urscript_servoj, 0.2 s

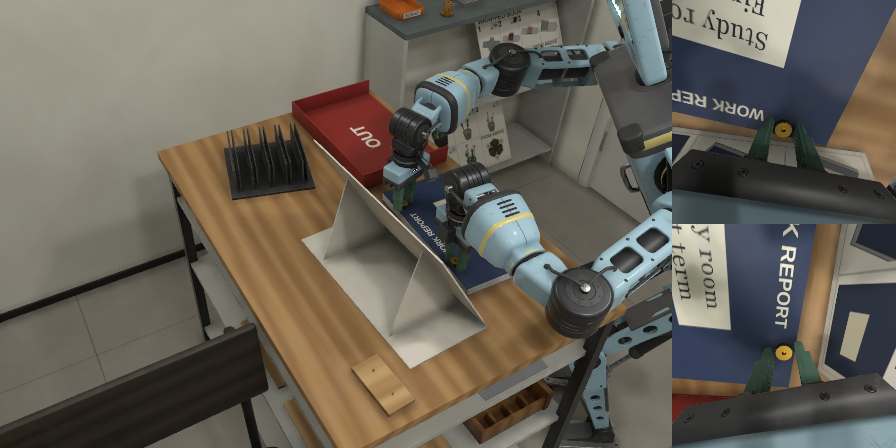R joints 126 -9 -104 43 -76 83 -92, 616 48 41, 0 0 -100, 61 79 0, 30. L joints 103 46 -69 108 80 -102 94, 498 231 39, -2 2 -100, -58 82 2, 29. Torso joints 334. Base. Camera 645 1238 1020, 8 -74 -66, -99 -11 0
servoj([2.2001, -0.1569, -1.8216, 0.7568, -1.3316, 1.4401, -1.5979]) # right
rq_move(186) # right
servoj([1.7975, 0.7974, -1.1983, 1.8808, 1.3953, -1.7846, 1.6387]) # left
rq_move(188) # left
set_torso([0.334])
set_base([0.000, 0.000, 0.0000])

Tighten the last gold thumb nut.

servoj([2.1862, -0.1552, -1.7984, 0.7540, -1.3572, 1.4482, -2.0601]) # right
servoj([1.7792, 0.7924, -1.1810, 1.8800, 1.3827, -1.7944, 2.0989]) # left
set_torso([0.335])
set_base([0.000, 0.000, 0.0003])
